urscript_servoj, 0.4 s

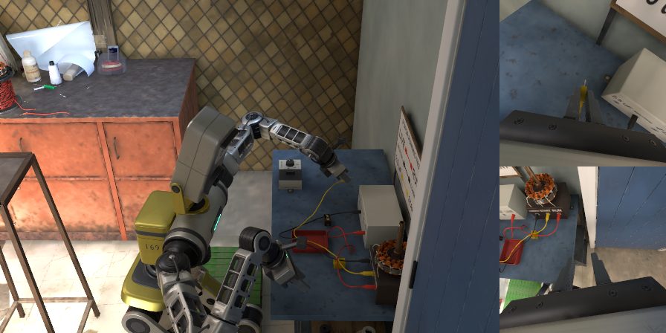R joints 88 60 -43 124 -87 101 37, 400 -215 1004, 52 24 -82, 42 -91 0, 31. L joints 122 78 -114 114 -115 82 70, 469 433 875, 49 34 -80, 56 -83 0, 11. Torso joints 229. Base. Camera 521 -1236 2090, -19 80 -57, 98 21 -4
servoj([1.5444, 1.0555, -0.7445, 2.1604, -1.5133, 1.7596, 0.6458]) # right
rq_move(183) # right
servoj([2.1373, 1.3662, -1.9920, 1.9906, -2.0116, 1.4255, 1.2262]) # left
rq_move(230) # left
set_torso([0.229])
set_base([0.000, 0.000, 0.0000])

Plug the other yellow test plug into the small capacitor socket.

servoj([1.5493, 1.0520, -0.7440, 2.1564, -1.5116, 1.7641, 0.6460]) # right
servoj([2.2052, 1.3965, -2.0592, 2.1112, -1.9477, 1.2985, 1.0488]) # left
rq_move(255) # left
set_torso([0.227])
set_base([0.000, 0.000, -0.0001])
